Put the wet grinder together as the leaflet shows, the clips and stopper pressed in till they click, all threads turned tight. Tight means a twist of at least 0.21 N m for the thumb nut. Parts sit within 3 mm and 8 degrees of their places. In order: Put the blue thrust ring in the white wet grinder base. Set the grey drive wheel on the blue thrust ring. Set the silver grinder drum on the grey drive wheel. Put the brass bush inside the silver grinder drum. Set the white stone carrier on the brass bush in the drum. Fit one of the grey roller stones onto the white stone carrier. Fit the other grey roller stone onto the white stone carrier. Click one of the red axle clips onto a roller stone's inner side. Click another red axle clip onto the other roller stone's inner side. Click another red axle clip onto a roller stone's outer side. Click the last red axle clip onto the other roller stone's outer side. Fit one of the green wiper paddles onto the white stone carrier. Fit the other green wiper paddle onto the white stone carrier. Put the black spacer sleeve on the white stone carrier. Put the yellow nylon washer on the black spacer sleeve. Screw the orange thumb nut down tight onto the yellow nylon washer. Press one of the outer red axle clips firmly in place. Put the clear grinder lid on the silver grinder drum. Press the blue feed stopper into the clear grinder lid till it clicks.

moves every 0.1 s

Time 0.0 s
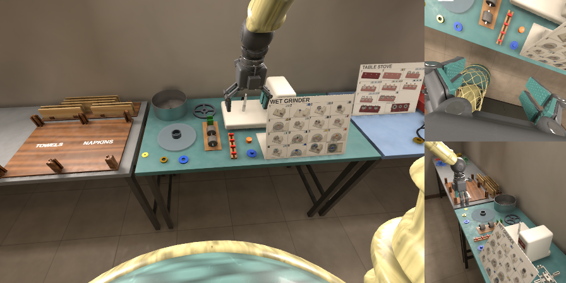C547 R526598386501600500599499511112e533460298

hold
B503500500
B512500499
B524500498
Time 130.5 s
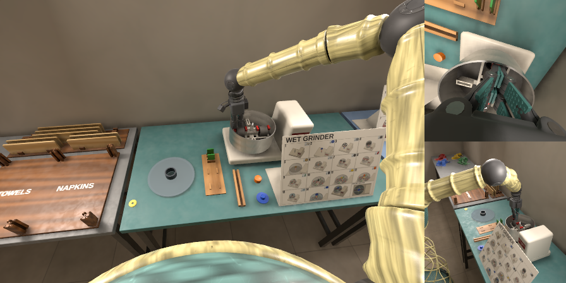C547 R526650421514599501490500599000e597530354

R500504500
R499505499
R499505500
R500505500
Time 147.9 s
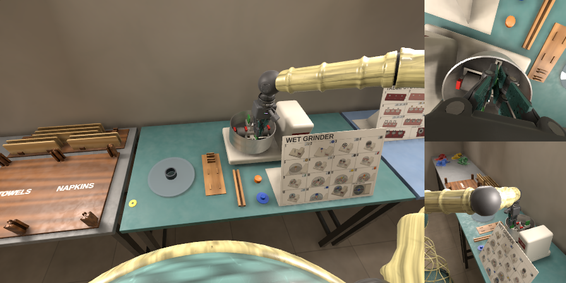C547 R547645405500600500401500486005e634541336

hold
hold
hold
hold
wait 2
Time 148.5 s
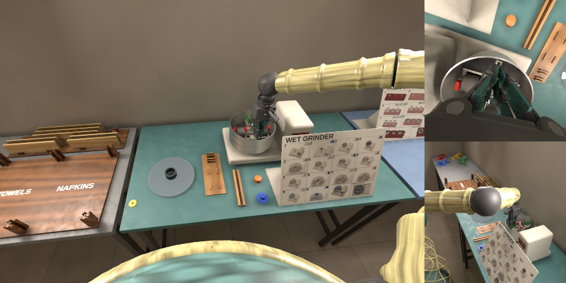C547 R547646405500600500401500486005e634541336

hold
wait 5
R498500498500502500500
R496501497500503500500
R496502497500503500500
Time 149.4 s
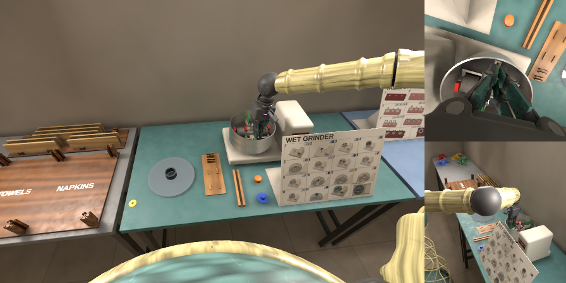C547 R546647405499600500401499488005e633541336

R498503498
R499504499
R500505500
R500505500
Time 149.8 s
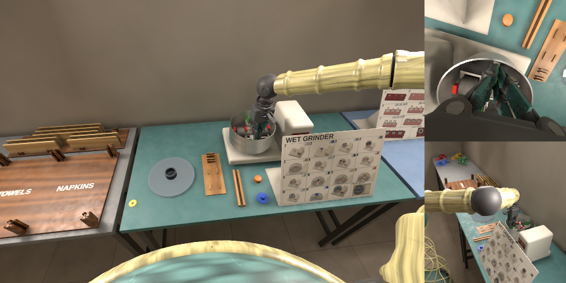C547 R546648404499600500401499490005e633542337

R500505500
R500505499
R500505499500499500500
R500504500500498500500
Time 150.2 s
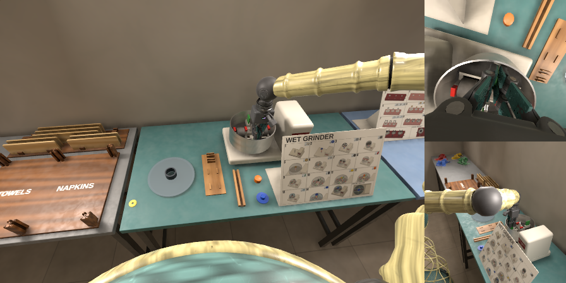C547 R546651404499600500401499489005e633543337

R501504500500497500500
R501504500
R500504500501499500500
R500502500e501504500
